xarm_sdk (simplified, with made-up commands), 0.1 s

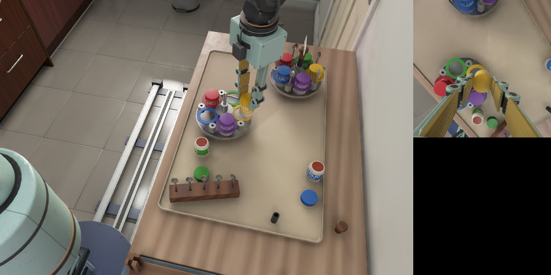R 483 -558 976, -1 -1 -100, -70 -72 1, 44. Camera -180 -590 1684, 57 13 -81, 23 -97 0
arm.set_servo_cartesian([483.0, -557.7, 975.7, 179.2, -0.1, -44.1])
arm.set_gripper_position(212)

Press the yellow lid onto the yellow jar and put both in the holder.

arm.set_servo_cartesian([491.7, -546.4, 968.7, 180.1, 0.0, -44.0])
arm.set_gripper_position(170)
